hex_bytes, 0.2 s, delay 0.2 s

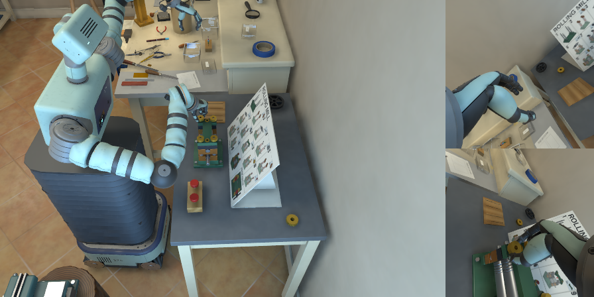R -90 943 990, 0 100 0, 71 0 70, 12, tips 12 23 105, 13 58 105, 5 38 52. L -138 731 1310, 0 100 0, -99 0 -14, 48, tips 13 -9 104, 17 -69 106, 4 -70 105. Base. Camera 1113, 0 75 66, 100 0 0

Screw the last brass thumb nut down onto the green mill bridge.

85F853816800800800EE47F379F8147F186D81A8008008008068037FD800800800660800800800800800800800800800800800800
